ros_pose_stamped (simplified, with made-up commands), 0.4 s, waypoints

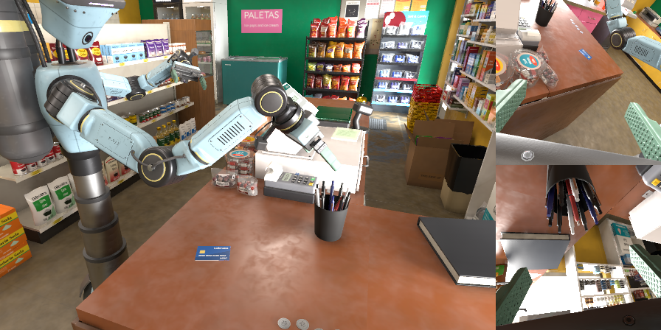R 548 -620 1161, 67 -6 -74, 8 100 -1, 109. L 432 99 1233, -9 -93 -35, -95 -3 30, 110. Camera 97 -1183 1450, 38 83 -41, 91 -42 0
right_pose: {position: {x: 0.5481, y: -0.6205, z: 1.1614}, orientation: {x: 0.037, y: 0.933, z: -0.018, w: 0.358}}
right_gripper: {position: 0.1094}
left_pose: {position: {x: 0.4321, y: 0.0987, z: 1.2327}, orientation: {x: 0.646, y: -0.508, z: 0.309, w: 0.478}}
left_gripper: {position: 0.1100}

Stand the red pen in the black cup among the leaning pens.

right_pose: {position: {x: 0.5440, y: -0.6195, z: 1.1694}, orientation: {x: 0.036, y: 0.933, z: -0.016, w: 0.358}}
right_gripper: {position: 0.1099}
left_pose: {position: {x: 0.4323, y: 0.0986, z: 1.2325}, orientation: {x: 0.646, y: -0.508, z: 0.309, w: 0.478}}
